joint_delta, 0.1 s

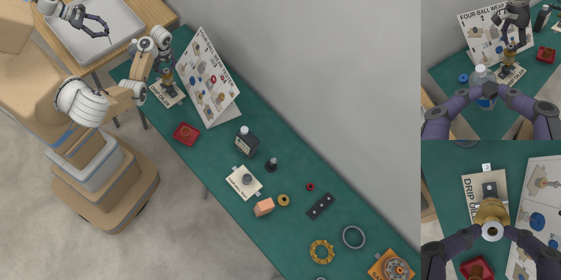R joints 37 -7 -21 65 33 -103 14, 472 -170 920, 0 0 -100, 91 -42 0, 23, tips 0 -18 146, 0 21 146. L joints 34 41 -40 122 -55 -25 161, 405 89 1064, 43 -70 -57, -85 -52 0, 13, tips 0 14 146, 0 -16 146. Torso joints 630. Base. Camera -196 -831 2274, 34 20 -92, 58 -82 3

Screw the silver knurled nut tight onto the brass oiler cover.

R522492470458626502665485t500512495i500482493 L500500500500500500500487t500488495i500519491 B500500500
